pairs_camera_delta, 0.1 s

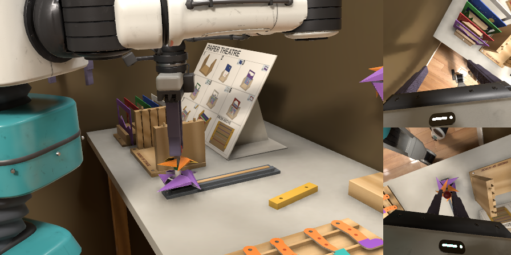R -33 42 900, 5 95 30, 7 -30 95, 30. L -354 -140 1216, 4 95 30, 91 9 -41, 128. Base. Camera 416, -4 -95 -30

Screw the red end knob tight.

R: position x=+0 y=+0 z=+0 rotation rx=-1.3 ry=-27.7 rz=-8.6 | L: position x=+0 y=+0 z=+0 | base forward=+0 left=+0 turn_left=+0.0
